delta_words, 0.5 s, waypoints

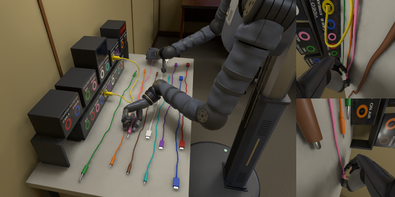R 28 661 1271, 8 61 79, -99 -6 15, 12, tips 13 27 124, 15 66 125, 6 43 74, -10 41 66, -21 39 60. L -80 662 640, -15 61 -77, 99 6 -14, 7, tips 13 -32 124, 15 -64 125, 6 -44 75, -10 -40 66, -22 -39 60. Base. Camera 673, 0 61 79, 100 0 0

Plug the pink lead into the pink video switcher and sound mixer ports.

R down 1 tipaway 0 close 10t502507500i500492500m500500500r500500500l500500500 L left 2 down 2 tipaway 0 close 7t502495501i500507500m500500500r500500500l500500500 B501500500
